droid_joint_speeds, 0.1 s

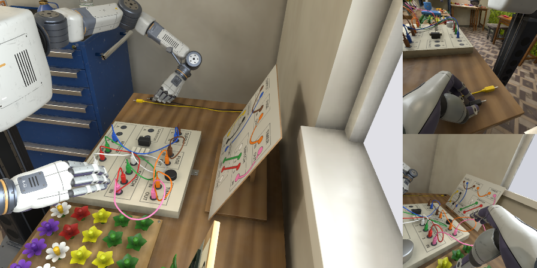R joints 15 65 -8 120 109 -51 -15, 463 -207 187, 4 56 -82, 67 60 44, 96, tips 15 -12 123, 21 106 124, 4 106 125, -13 107 122, -28 104 102. L joints 80 79 -112 79 137 -94 -79, 302 455 13, -65 -10 -75, -16 99 0, 0, tips 17 -35 125, 16 -58 126, 7 -44 74, -10 -40 66, -21 -39 59. Torso joints 616. Base. Camera 850 -546 661, -26 76 -60, 94 34 2

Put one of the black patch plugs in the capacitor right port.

[-0.02, 0.01, 0.02, 0.00, 0.01, 0.00, -0.01, 0.00, 0.000, 0.000, 0.000, 0.000, 0.000, 0.000, 0.000, 0.000, 0.000, 0.000, 0.000, 0.000, 0.000, 0.000, 0.000, 0.09, 0.09, 0.07, 0.13, -0.08, 0.00, 0.09, 1.00, 0.016, -0.071, -0.047, 0.020, 0.072, -0.049, 0.000, 0.000, 0.000, 0.000, 0.000, 0.000, 0.000, 0.000, 0.000, 0.000, 0.000, 0.000, 0.00]
